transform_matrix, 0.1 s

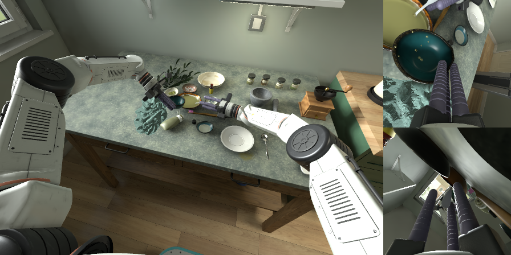R 815 142 51, 27 96 -11, -3 -11 -99, 40. L 711 274 79, -11 -72 -68, -54 -53 65, 10. Camera 134 23 650, 63 17 -76, 26 -96 0
right matrix: 0.962 -0.033 0.273 0.815 -0.275 -0.109 0.955 0.142 -0.002 -0.994 -0.114 0.051; gripper: 0.040
left matrix: 0.836 -0.538 -0.112 0.711 -0.440 -0.533 -0.723 0.274 0.329 0.653 -0.682 0.079; gripper: 0.010

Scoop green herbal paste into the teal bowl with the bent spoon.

right matrix: 0.962 -0.033 0.273 0.815 -0.275 -0.109 0.955 0.142 -0.002 -0.994 -0.113 0.051
left matrix: 0.835 -0.539 -0.111 0.711 -0.440 -0.533 -0.723 0.274 0.330 0.653 -0.682 0.080; gripper: 0.000
